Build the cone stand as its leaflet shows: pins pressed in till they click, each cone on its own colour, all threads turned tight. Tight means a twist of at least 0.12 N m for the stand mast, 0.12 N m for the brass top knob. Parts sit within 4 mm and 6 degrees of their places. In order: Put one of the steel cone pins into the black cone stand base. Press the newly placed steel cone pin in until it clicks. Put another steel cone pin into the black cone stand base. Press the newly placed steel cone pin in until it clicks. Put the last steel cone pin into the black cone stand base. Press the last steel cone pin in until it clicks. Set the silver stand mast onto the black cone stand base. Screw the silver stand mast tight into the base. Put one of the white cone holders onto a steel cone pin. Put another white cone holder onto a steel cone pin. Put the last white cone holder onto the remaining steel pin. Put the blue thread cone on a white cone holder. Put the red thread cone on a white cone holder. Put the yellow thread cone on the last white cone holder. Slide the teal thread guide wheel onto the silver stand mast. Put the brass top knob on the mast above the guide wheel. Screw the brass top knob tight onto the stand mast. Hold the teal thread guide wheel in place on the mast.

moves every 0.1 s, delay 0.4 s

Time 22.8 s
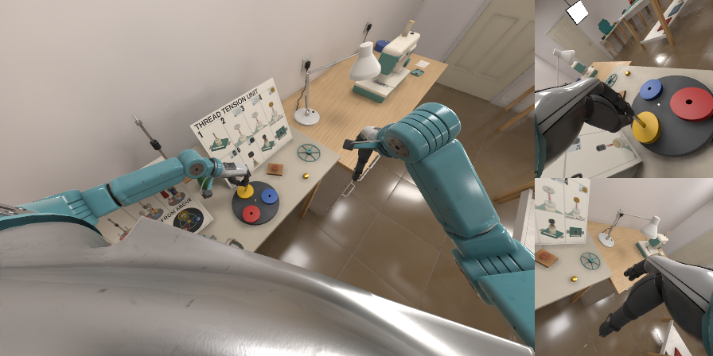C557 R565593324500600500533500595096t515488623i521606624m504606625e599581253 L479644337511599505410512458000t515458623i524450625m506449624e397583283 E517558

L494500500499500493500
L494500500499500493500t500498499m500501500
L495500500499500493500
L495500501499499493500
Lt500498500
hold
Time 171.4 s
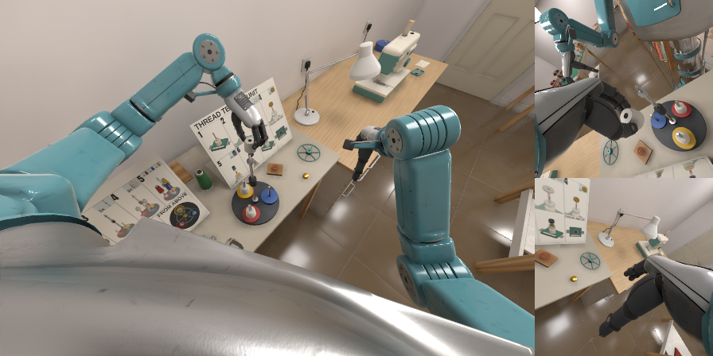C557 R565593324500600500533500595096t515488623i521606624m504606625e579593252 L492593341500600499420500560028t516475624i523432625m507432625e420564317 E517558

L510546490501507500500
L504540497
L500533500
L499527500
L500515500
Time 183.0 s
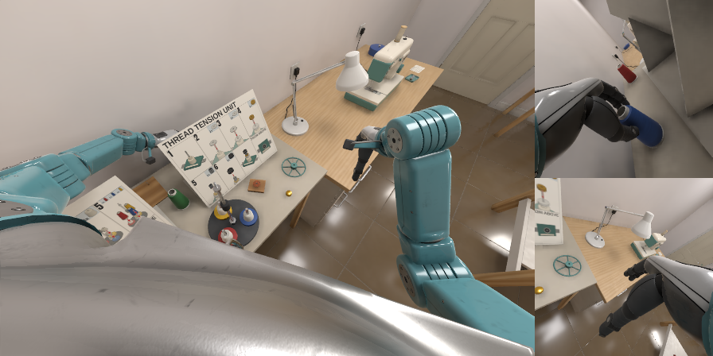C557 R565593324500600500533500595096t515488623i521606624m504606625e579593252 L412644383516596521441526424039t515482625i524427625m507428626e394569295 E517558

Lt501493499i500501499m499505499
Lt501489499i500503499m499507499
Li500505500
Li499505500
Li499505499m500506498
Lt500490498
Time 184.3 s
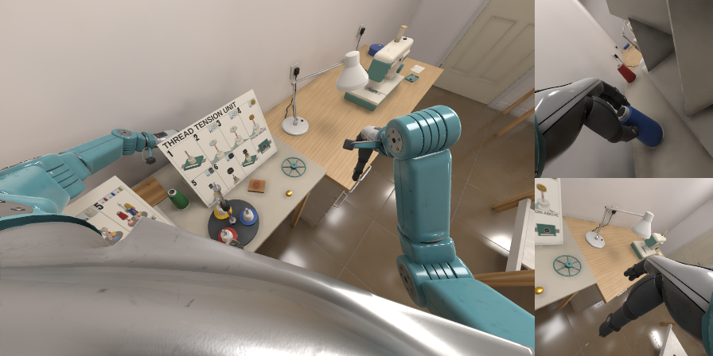C557 R565593324500600500533500595096t515488623i521606624m504606625e579593252 L412644383516596521441526424036t515482624i523430625m506431625e394569295 E517558

L513453506500506500500i499506499
L520452509500508499500
L524452510500509499500
L524452510500510500500
L524453510500510500500e504485512
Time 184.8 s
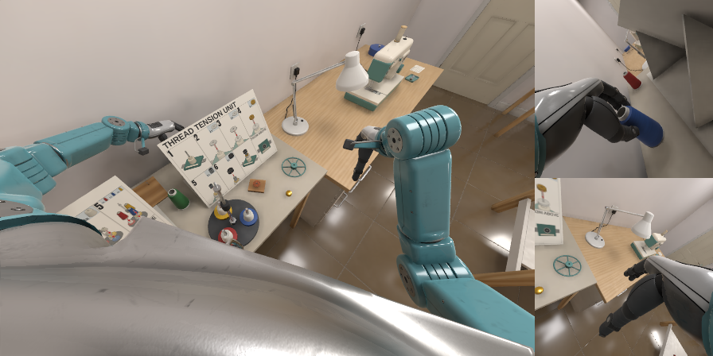C557 R565593324500600500533500595096t515488623i521606624m504606625e579593252 L413630384516597521439526425036t515482624i524430625m506432625e387560293 E517558

L524453511500510500500
L525452510500510500500
L526453509500510499500
L526453507500511499500
L528455503500512500500
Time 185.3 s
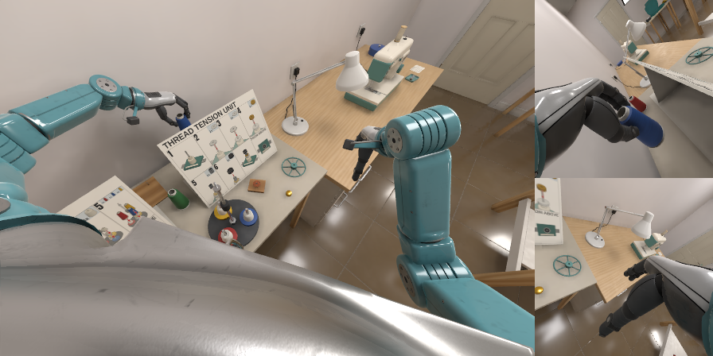C557 R565593324500600500533500595096t515488623i521606624m504606625e579593252 L426602389519597517427526437036t515482624i524431625m506432625e387549299 E517558

L531458495500515500500
L534462487500517500500
L534471479500518500500e507489509
L533480473500518500500e503493504
L531488466499519499500
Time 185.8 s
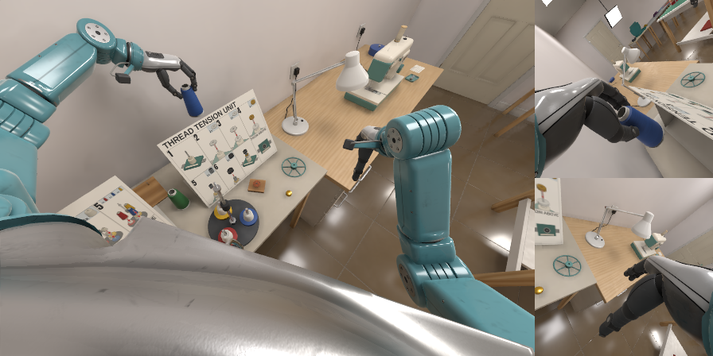C557 R565593324500600500533500595096t515488623i521606624m504606625e579593252 L439580392522597514416526452036t515482624i524431625m506432625e393545307 E517558

L530495461499519499500
L528501458500519500500
L527505456500519500500
L527508454499518500500
L526510454499518499500
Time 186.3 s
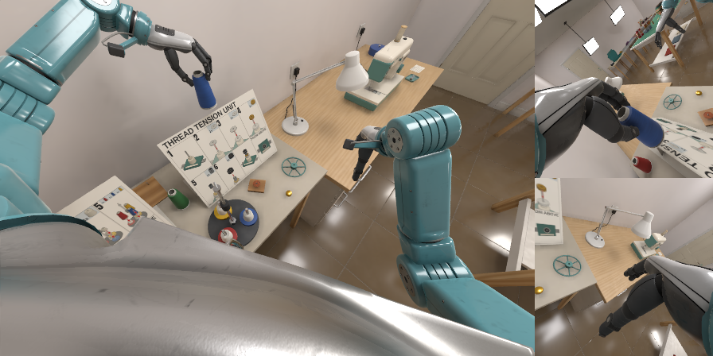C557 R565593324500600500533500595096t515488623i521606624m504606625e579593252 L458566377526597504405526485036t515482624i524431625m506432625e396542310 E517558

L524513455499519499500e499505498
L523517456499519500500
L520521458500519500500
L517525460500519500500
L514530461499519500500
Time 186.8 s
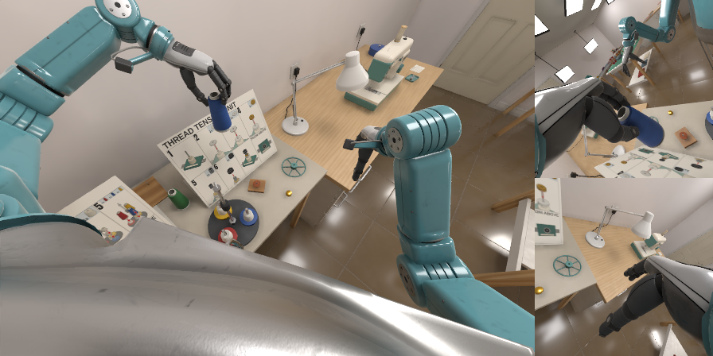C557 R565593324500600500533500595096t515488623i521606624m504606625e579593252 L472569352526597496405526518036t515482624i524431625m506432625e394545308 E517558

L512534463499519500500
L509538465499519500500
L508540466500518500500
L507541466500518500500e509516501
L506540468500518500500
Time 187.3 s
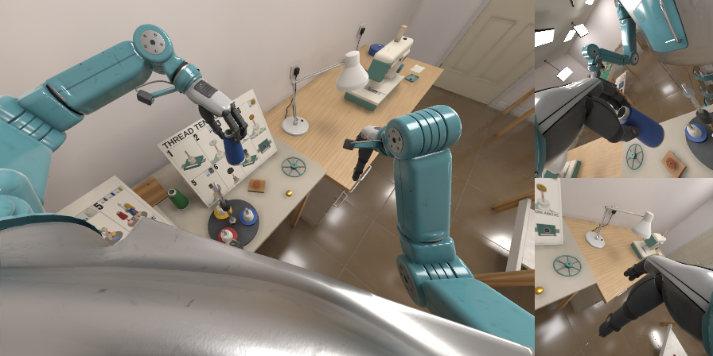C557 R565593324500600500533500595096t515488623i521606624m504606625e579593252 L480583329522597487417525550036t515482624i524431625m506432625e396552308 E517558

L504537478500513500500
L502534488500507500500
L500530496
L500524499
L500514500
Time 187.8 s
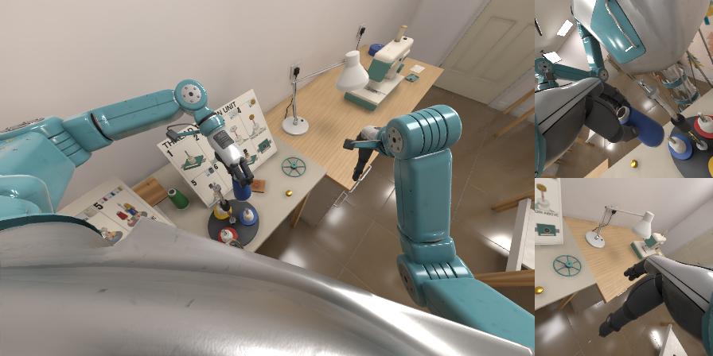C557 R565593324500600500533500595096t515488623i521606624m504606625e579593252 L484604311517597481438526574036t515482624i524431625m506432625e402561308 E517558

hold
L500501500
hold
hold
hold
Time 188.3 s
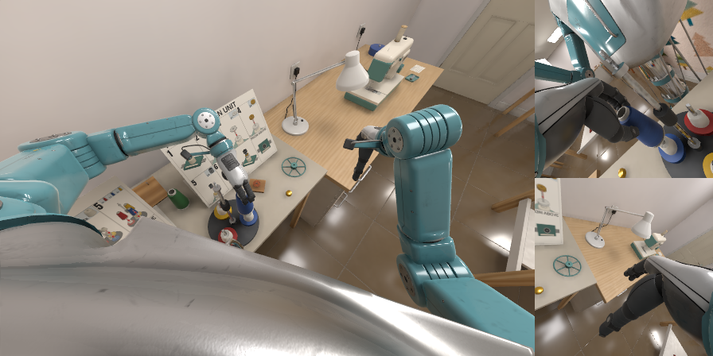C557 R565593324500600500533500595096t515488623i521606624m504606625e579593252 L484616310516597480441526576036t515482624i524431625m506432625e403566307 E517558

L500508500
L501518500
L501527500
L501532500
L501533500
L501530500e509509499
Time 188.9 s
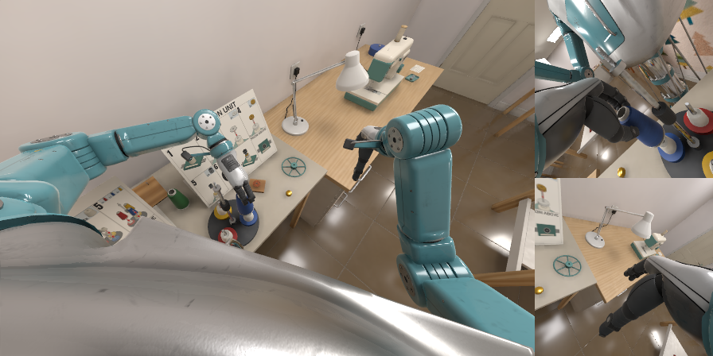C557 R565593324500600500533500595096t515488623i521606624m504606625e579593252 L484619310516597480440526576036t515482624i524431625m506432625e404567307 E517558

L500522500
L500514500
L500507500
L500502500t499486498i499505499m500507497
hold
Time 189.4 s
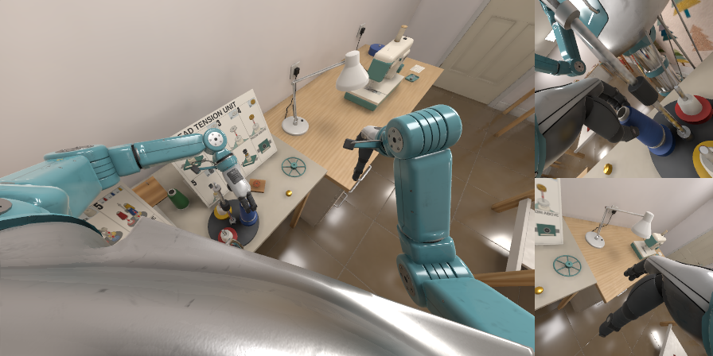C557 R565593324500600500533500595096t515488623i521606624m504606625e579593252 L485635310516597480441526576036t515482624i524431625m506432625e408573305 E517558

hold
Lt500493499i500503500m500504499
L500500501t501500500i501500500m500501500
L500498501t500501500i500499500m500499500
L500496500t500502500i500499500m500499500
L499488500t500502500i499498500m500498500
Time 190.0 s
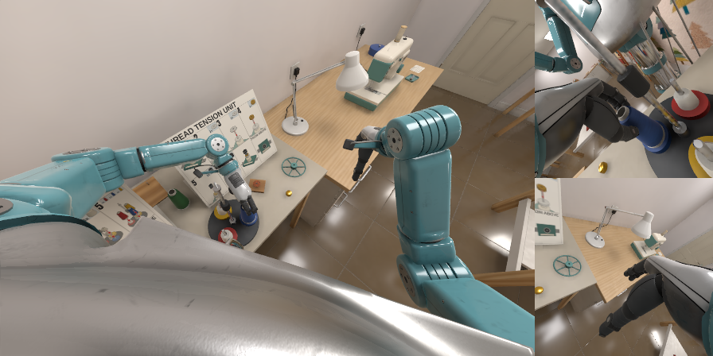C557 R565593324500600500533500595096t515488623i521606624m504606625e579593252 L485637310516597480441526576036t514482624i524430625m507431625e409574305 E517558

L499477500t500503500i500497500m500497500
L499465502500498500500t500507500i500491500m500489500
L497457504500495501500t500506500i500490500m500489500
L494454508501490502500t500503500
L491455511502486503500
L490457513503485503500
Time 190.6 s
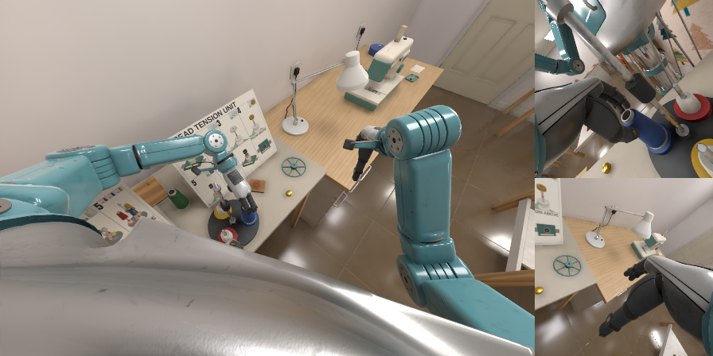C557 R565593324500600500533500595096t515488623i521606624m504606625e579593252 L484630310516597480440525576043t515485624i524427625m507428625e406570306 E517558

L491459513502485502500e480474495
L493468510501488502500e485478496
L495478507501491502500
L497489504
hold
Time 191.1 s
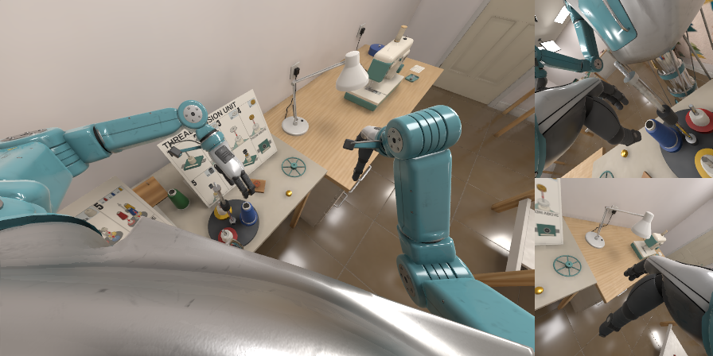C557 R565593324500600500533500595096t515488623i521606624m504606625e579593252 L481609315515598487426520564056t515489624i523418625m507418626e397560305 E517558

L500500500
L500500500
B501500500
B505497500
B514493500
